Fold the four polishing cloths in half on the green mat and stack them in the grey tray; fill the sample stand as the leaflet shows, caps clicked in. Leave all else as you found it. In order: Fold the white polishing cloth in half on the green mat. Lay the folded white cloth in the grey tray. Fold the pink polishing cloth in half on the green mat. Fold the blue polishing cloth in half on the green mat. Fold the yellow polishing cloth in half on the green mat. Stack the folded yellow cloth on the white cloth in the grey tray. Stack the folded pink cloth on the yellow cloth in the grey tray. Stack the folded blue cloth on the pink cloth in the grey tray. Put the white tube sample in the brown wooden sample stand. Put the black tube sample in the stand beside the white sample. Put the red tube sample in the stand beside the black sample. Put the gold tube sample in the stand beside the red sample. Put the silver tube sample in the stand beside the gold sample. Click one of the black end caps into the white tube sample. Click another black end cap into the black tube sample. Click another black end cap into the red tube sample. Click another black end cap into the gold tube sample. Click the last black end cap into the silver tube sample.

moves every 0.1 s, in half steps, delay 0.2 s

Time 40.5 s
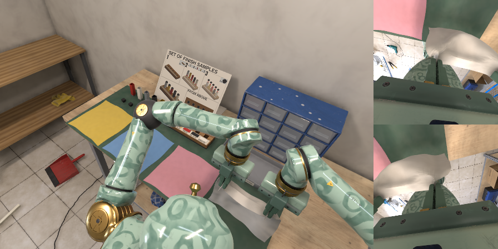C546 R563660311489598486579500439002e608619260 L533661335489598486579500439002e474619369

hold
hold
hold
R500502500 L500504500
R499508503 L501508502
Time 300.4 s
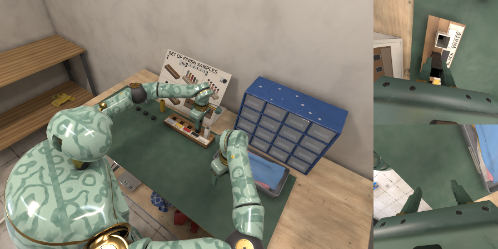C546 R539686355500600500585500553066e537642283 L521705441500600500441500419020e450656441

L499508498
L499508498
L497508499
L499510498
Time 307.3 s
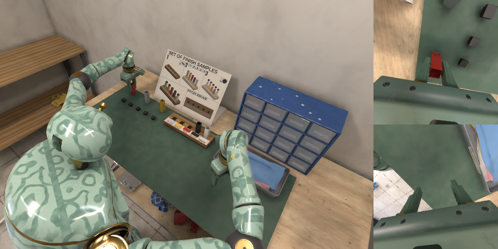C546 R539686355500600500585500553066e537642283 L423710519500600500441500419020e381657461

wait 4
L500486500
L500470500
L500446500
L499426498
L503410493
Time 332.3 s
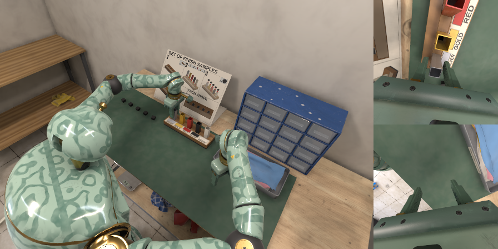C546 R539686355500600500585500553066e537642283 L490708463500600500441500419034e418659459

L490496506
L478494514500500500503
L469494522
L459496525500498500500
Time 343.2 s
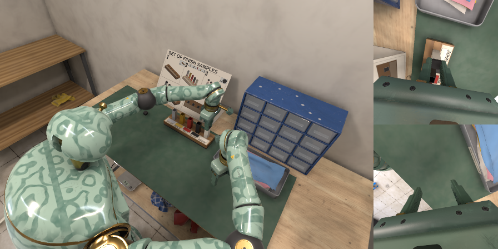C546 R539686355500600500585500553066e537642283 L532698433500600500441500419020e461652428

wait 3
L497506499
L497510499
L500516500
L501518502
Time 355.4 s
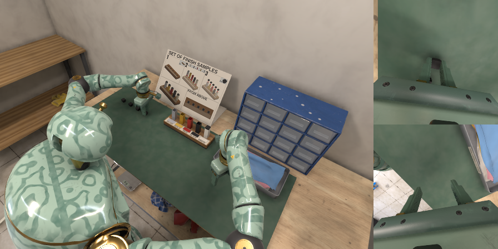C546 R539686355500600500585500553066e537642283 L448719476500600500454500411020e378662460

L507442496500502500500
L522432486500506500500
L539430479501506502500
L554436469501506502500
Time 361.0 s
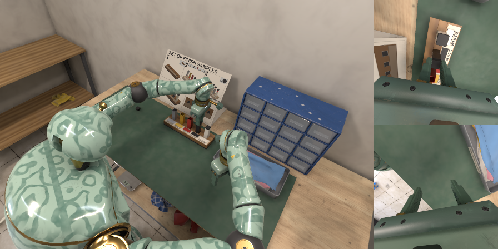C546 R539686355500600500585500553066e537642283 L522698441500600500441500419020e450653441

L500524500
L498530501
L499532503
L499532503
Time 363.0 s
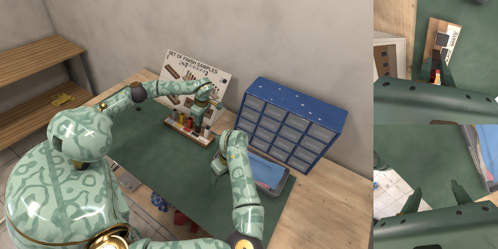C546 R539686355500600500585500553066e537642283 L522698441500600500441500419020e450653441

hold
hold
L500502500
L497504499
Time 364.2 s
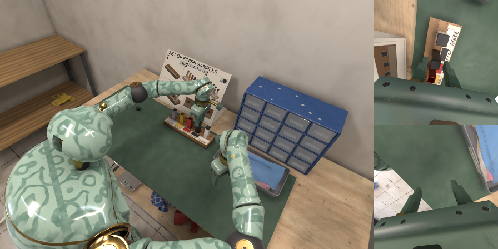C546 R539686355500600500585500553066e537642283 L522699441500600500441500419035e450654441

L499484498
L497470499
L494466501
L487472506
L472482512
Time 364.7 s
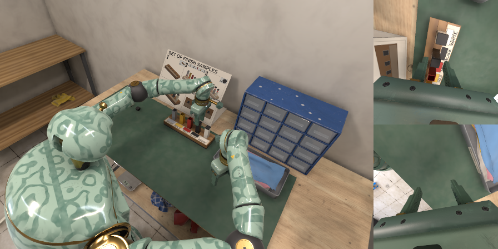C546 R539686355500600500585500553066e537642283 L521695441500600500441500419035e450651440

L454488521
L434492531500498500500
L421494536
L410496541500498500500
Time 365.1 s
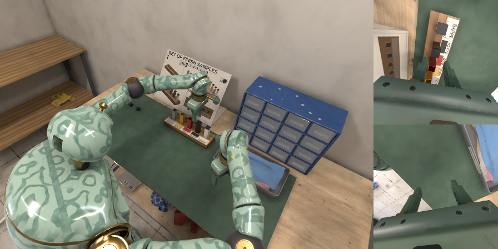C546 R539686355500600500585500553066e537642283 L515691444500600500441500419035e442650447

L402498543
L399498546
L399498546
L403498545501498502500
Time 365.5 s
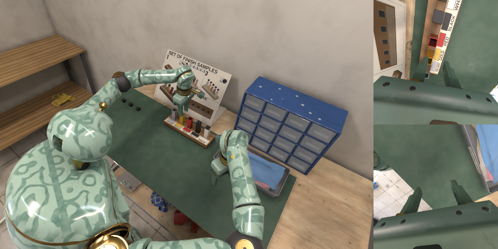C546 R539686355500600500585500553066e537642283 L496691453501600500442501419035e423651457

L408498545
L414502543
L417506544
L415510545
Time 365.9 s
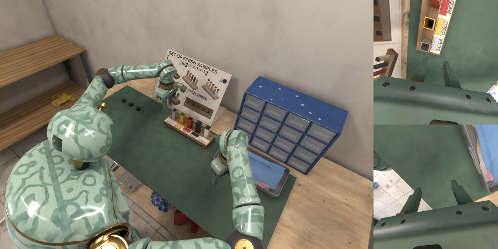C546 R539686355500600500585500553066e537642283 L477691462501600501443501418035e404652462

L415514545
L415522545500498500500
L418528546
L422532545
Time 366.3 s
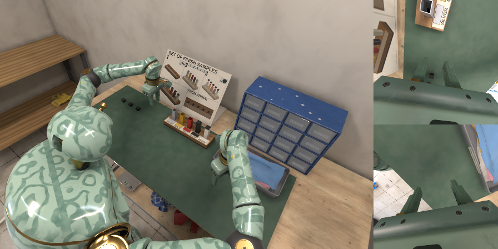C546 R539686355500600500585500553066e537642283 L459693471500600500443501418035e387654462

L427534542
L438538536
L446542531501498502500
L461548524
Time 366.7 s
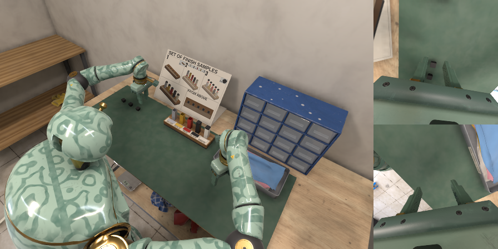C546 R539686355500600500585500553066e537642283 L444700480501600500443500418035e374657459

L474550518
L486544511500500500500
L493534504
L497518499
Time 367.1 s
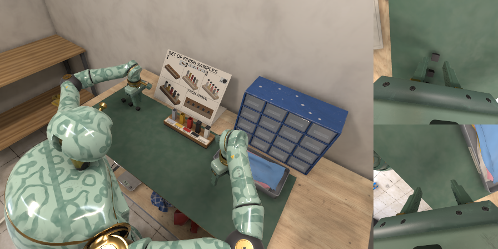C546 R539686355500600500585500553066e537642283 L436710485500600500444500417035e370660458

L500506500
hold
hold
L499502498
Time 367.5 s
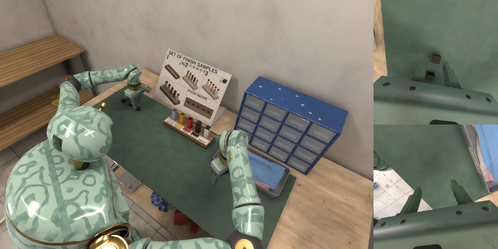C546 R539686355500600500585500553066e537642283 L436714486500600500444500417035e370660458

L499508498500498500497
L500516496
L501522497
L499518498
L499512498
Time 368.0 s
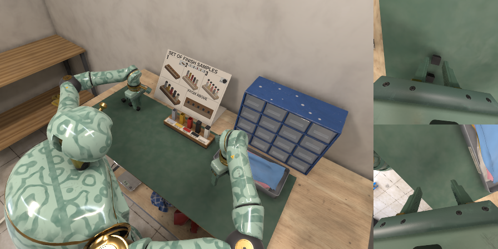C546 R539686355500600500585500553066e537642283 L436716485500600500445500417032e370661458

L499506498
L500502500499500498497
hold
L500498500500500500493
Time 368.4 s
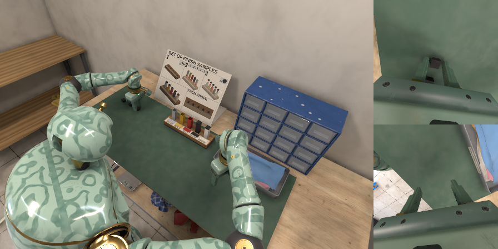C546 R539686355500600500585500553066e537642283 L436719485500600500445500417032e369661458

L499498498
hold
hold
L500498500500500500489
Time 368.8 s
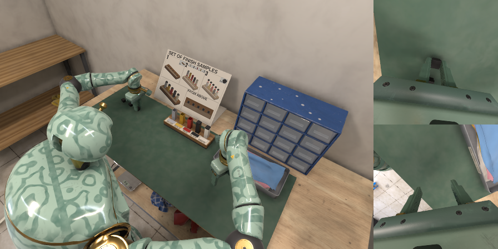C546 R539686355500600500585500553066e537642283 L436719485500600500445500417021e369661458

hold
hold
hold
hold
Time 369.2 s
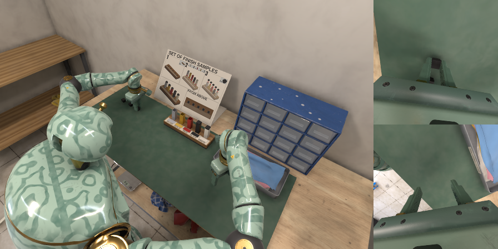C546 R539686355500600500585500553066e537642283 L436719485500600500445500417020e370661458

hold
L499488498
L499472498
L501456497
L506446494
L520442487
L538444477
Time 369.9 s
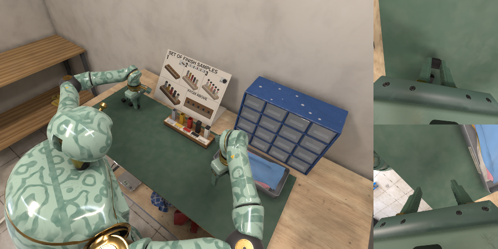C546 R539686355500600500585500553066e537642283 L436713485500600500445500417020e370660458

L555448467500502500500
L565452458
L572456453500502500500e568478515
L577460453
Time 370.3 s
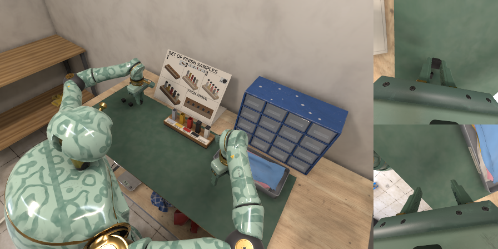C546 R539686355500600500585500553066e537642283 L445701480500600500444500417020e378658460

L577466457500502500500
L573472462
L574476471
L577476476499502498500
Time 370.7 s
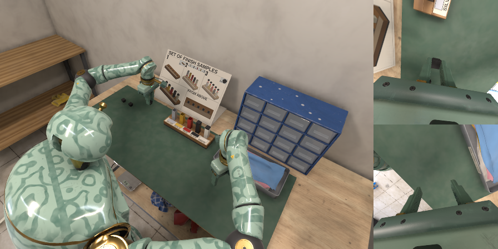C546 R539686355500600500585500553066e537642283 L461694471500600500443500418020e393653462

L580478481
L581482483
L579488480500502500500
L577492472
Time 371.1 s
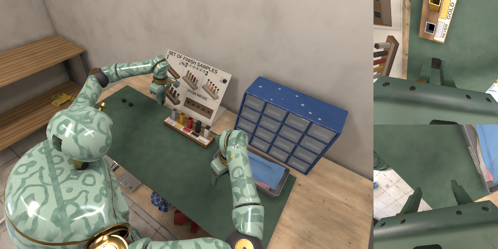C546 R539686355500600500585500553066e537642283 L477689466500600500442499418020e410650461

L578496462
L578500455
L576506451
L573508451
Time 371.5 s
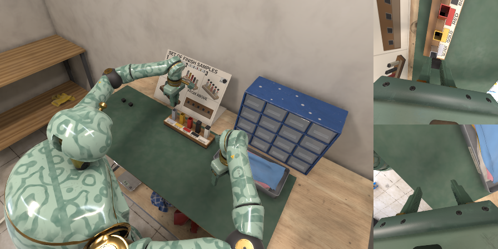C546 R539686355500600500585500553066e537642283 L494688460499600499442499419020e426649456

L563510457
L547514466
L527520479
L513522490
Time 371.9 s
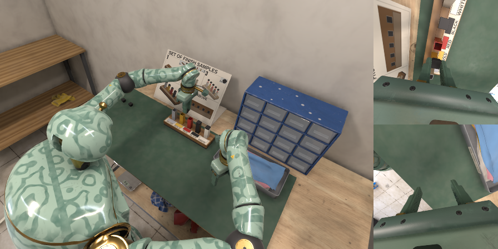C546 R539686355500600500585500553066e537642283 L508690451499600500442499419020e439649449

hold
L501504497
L499500498500502500500
hold
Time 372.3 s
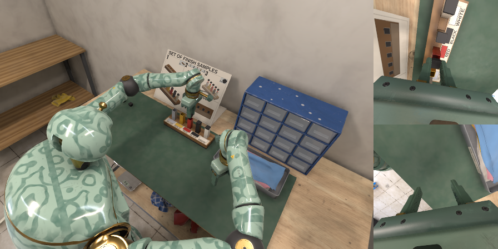C546 R539686355500600500584500553066e537642283 L511693449500600500442500419020e440651449

hold
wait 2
L499502498
L499506498
L499508498
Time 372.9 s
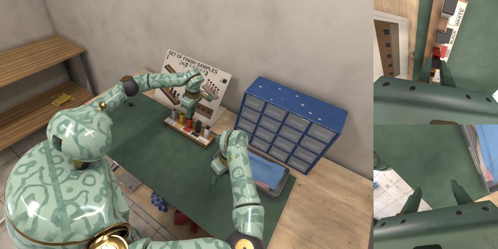C546 R539686355500600500585500553066e537642283 L511694448500600500441500419020e440652449

L500506500
L500504500
L497504499
L497504499
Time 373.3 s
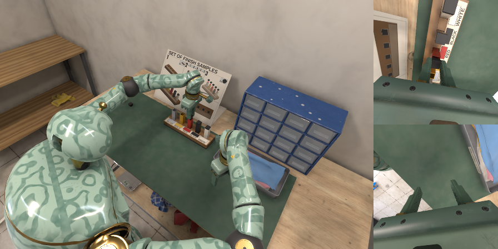C546 R539686355500600500585500553066e537642283 L511695448500600500441500419020e440652449

L499504498
L500504500
L499504498
L497504499
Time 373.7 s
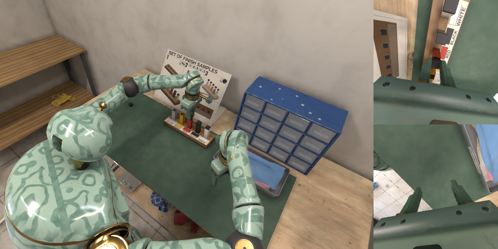C546 R539686355500600500585500553066e537642283 L511696448500600500441500419020e440653449

L497504499
L500504500
hold
L500502500
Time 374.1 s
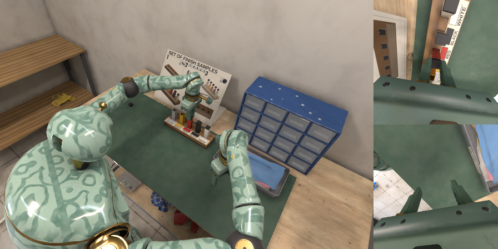C546 R539686355500600500585500553066e537642283 L511697448500600500441500419020e440654449

L497502499
hold
hold
L500502500
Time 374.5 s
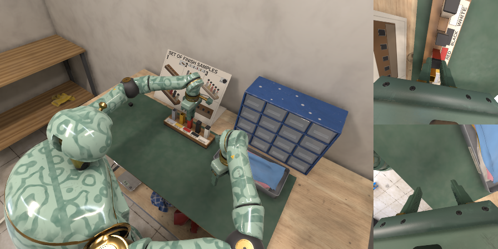C546 R539686355500600500585500553066e537642283 L511698448500600500441500419020e440654449

hold
L500504500
L498510501
L497516499
L498522501
L500526500500500500500
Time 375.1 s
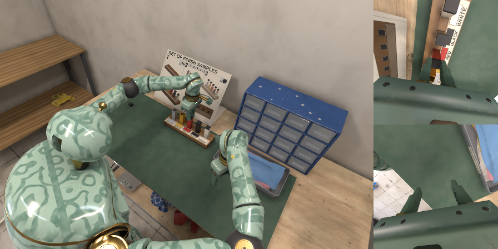C546 R539686354500600500585500553066e537642283 L511698448500600500441500419020e440654449

L498530501
L499532503
L499534503
hold
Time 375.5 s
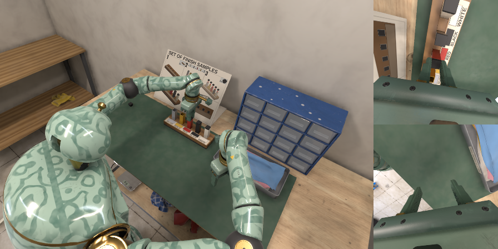C546 R538686354500600500584500553066e537642283 L511698448501600500441501419020e439655449

L498536501
hold
L498536504
hold
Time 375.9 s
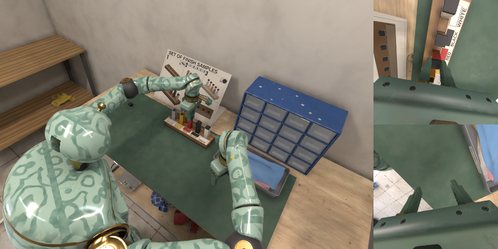C546 R538686354500600500585500553066e537642283 L511699448502600501441501419020e439655449

L499536503
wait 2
L499510503
L499514503
L498510501
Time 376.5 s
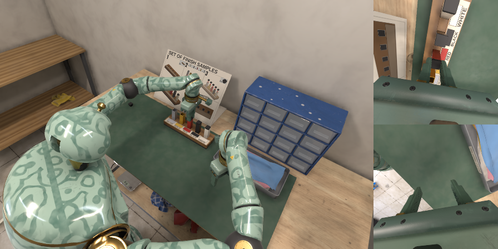C546 R538686354500600500585500553066e537642283 L511699448501600500441501419020e440655449

L496502500
L498496501
L498492501
hold
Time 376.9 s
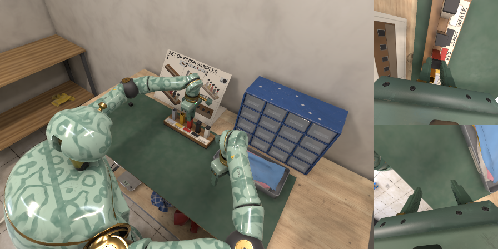C546 R539686355500600500585500553066e537642283 L511699448500600500441500419020e439655449

hold
hold
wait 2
L498502501
L498504501
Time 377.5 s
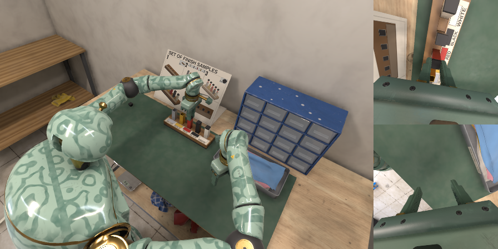C546 R539686355500600500585500553066e537642283 L511698448500600500441500419020e439654449

L497506499501500502515
hold
hold
L500498500500500500500
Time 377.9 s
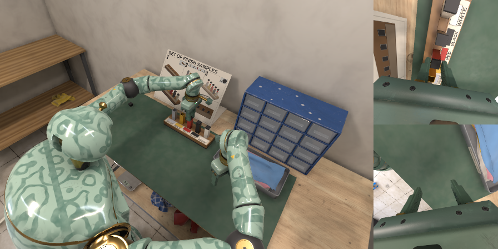C546 R539686355500600500585500553066e537642283 L511699448500600500441500419035e439655449

hold
hold
L499500498
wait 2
L498484501
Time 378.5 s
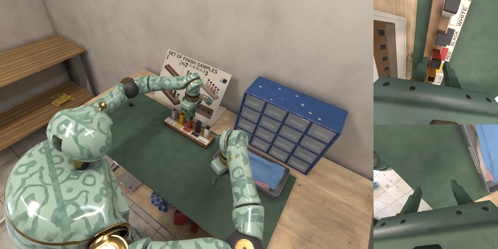C546 R539686355500600500585500553066e537642283 L511699448500600500441500419035e440654449

L497470499
L494464501
L484472505
L462482514500502500500
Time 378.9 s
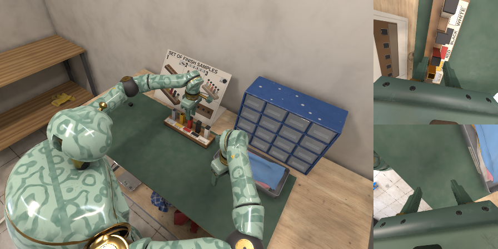C546 R539686355500600500585500553066e537642283 L510694448500600500441500419035e439652449

L440490520
L419492529500502500500
L406494534500502500500
L397496539500504500500
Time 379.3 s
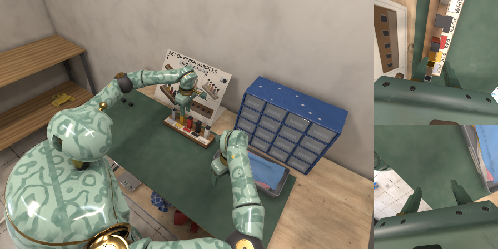C546 R539686355500600500584500553066e537642283 L499691453500600500440500420035e429651455

L397496542
L404498542
L413500542501502502500
L416504542
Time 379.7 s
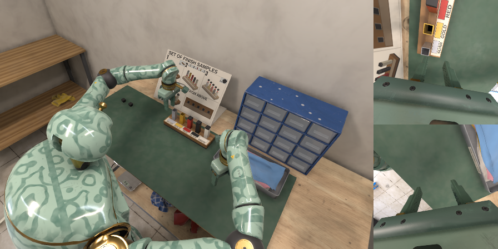C546 R539686355500600500585500553066e537642283 L479691461501600500439501421035e408652461

L415506545
L413508549498502501500
L412512552
L413516553
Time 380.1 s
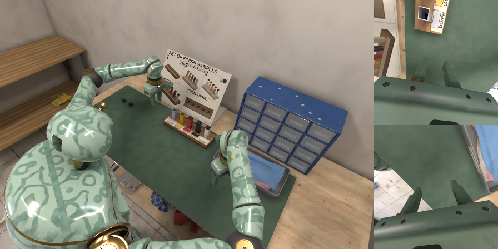C546 R539686355500600500585500553066e537642283 L461692470501600500438500422035e392653462

L415518552
L417522548
L421524546
L427528545501502502500
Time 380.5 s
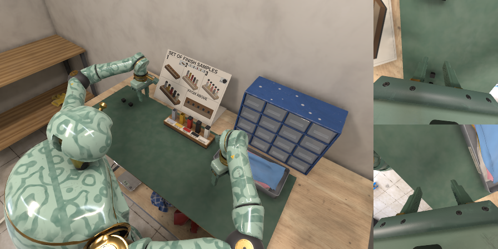C546 R539686355500600500585500553066e537642283 L444696481501600499437500422035e377656460

L435530542
L443534537
L452536532
L465542524
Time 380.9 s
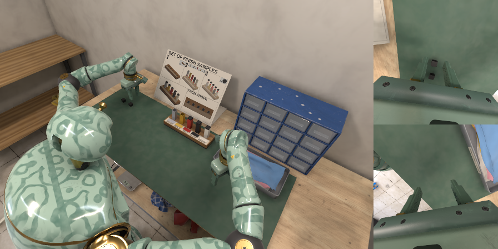C546 R539686355500600500585500553066e537642283 L430702490500600500437500423035e367658457

L475546517
L486542511
L493534507
L497520502
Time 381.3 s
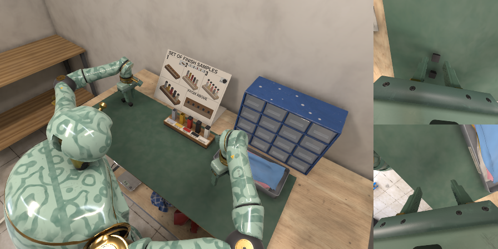C546 R539686355500600500585500553066e537642283 L424711494500600500437500423035e364660456

hold
hold
hold
L500502496
L500508496502502499497
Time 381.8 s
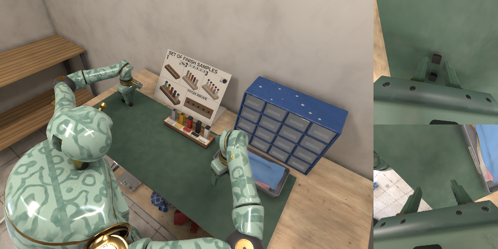C546 R539686355500600500585500553066e537642283 L424714495500600500437500423035e364660455

L500516496
L500522496499500498496
L501520497
L499512498
